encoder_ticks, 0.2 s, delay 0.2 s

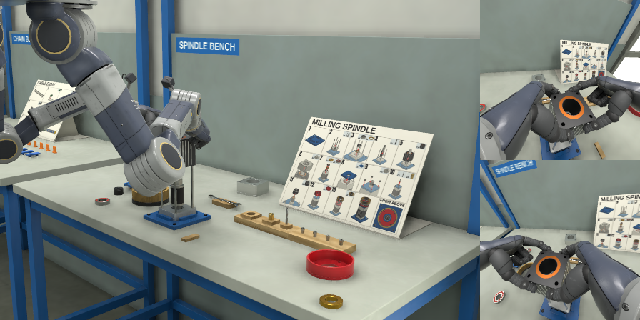R joints 50 36 -78 98 44 -48 48, 526 -22 1076, 1 71 -71, 100 0 2, 76, tips 15 5 124, 23 97 127, 5 93 126, -10 43 56, -22 42 51. L joints 34 21 -50 98 40 -59 32, 527 24 1076, 1 -70 -71, -100 0 -2, 74, tips 15 -4 125, 23 -92 125, 5 -92 125, -10 -43 56, -22 -42 51. Torso joints 750. Base. Camera -471 -1215 1382, 70 68 -22, 70 -72 1
2612,2456,1163,3164,2552,1505,2597,76,15,5,124,23,97,127,5,93,126,-10,43,56,-22,42,51,2440,2290,1484,3162,2499,1375,2417,74,15,-4,125,23,-92,125,5,-92,125,-10,-43,56,-22,-42,51,750,0,0,2048

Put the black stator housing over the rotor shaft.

2643,2416,1117,3109,2556,1574,2537,60,18,49,116,22,85,129,5,70,122,-10,43,55,-21,42,51,2456,2240,1477,3108,2511,1437,2335,59,18,-44,119,22,-71,125,5,-69,121,-10,-43,56,-21,-41,52,751,0,0,2048
